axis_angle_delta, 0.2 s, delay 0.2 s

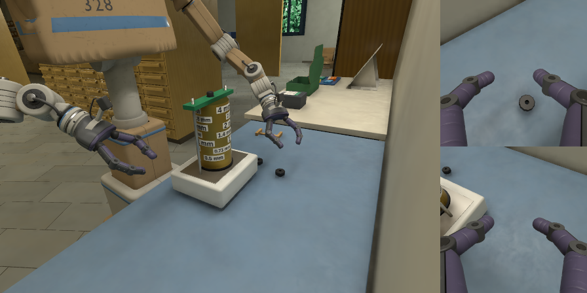R 376 -188 209, 69 44 -58, 53 -85 0, 46, tips 0 -32 146, 0 31 147. L 521 235 123, 69 -44 -57, -54 -84 0, 46, tips 0 32 146, 0 -31 146. Base. Camera 806 -425 461, -59 68 -44, 77 63 -6

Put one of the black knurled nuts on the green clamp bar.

right position: 0.0 0.1 0.0
left position: 0.0 0.1 0.0; gripper: 4.6; thumb: 0.0 0.0 0.0; index: 0.0 0.0 0.0
base: 0.3 2.8 -8.7
